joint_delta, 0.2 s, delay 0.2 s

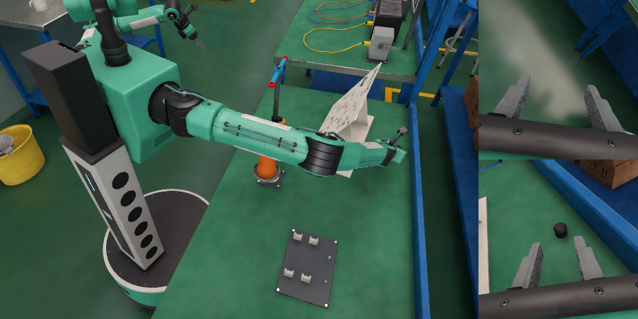R joints 87 79 -119 68 9 8 -91, 652 -753 51, 86 -7 -50, -8 -100 0, 40. L joints 76 55 -66 110 -109 77 27, 642 246 211, 47 -21 -86, -43 -90 -2, 68. Torso joints 513. Base. Camera -424 -847 921, 55 44 -71, 61 -79 -2

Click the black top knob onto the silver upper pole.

R458471534458522513486500 B500500500
